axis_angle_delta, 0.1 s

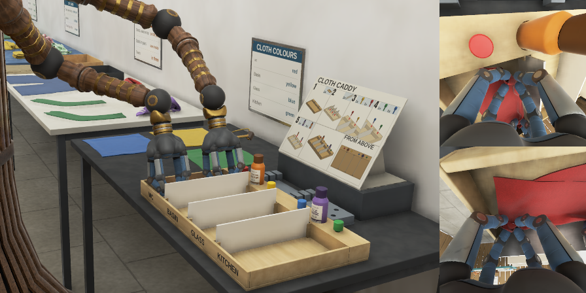R 565 -120 866, 21 -36 -91, 89 -30 33, 25, tips 0 -27 179, 20 0 179, 0 17 179, -20 -1 179. L 728 -23 866, 21 -36 -91, 89 -30 33, 25, tips 0 17 179, 20 0 179, 0 -27 179, -20 0 179. Base. Camera 745 -1799 1521, -2 96 -29, 100 4 3

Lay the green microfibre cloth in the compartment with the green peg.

right position: 0.0 0.0 0.9; rotation: 0.63 0.77 -0.06 0.3; gripper: 2.5; thumb: 0.0 0.0 0.0; index: 0.0 0.0 0.0; middle: 0.0 0.0 0.0; ring: 0.0 0.0 0.0
left position: -0.1 0.0 0.9; gripper: 2.5; thumb: 0.0 0.0 0.0; index: 0.0 0.0 0.0; middle: 0.0 0.0 0.0; ring: 0.0 0.0 0.0
base: 0.0 0.0 0.0
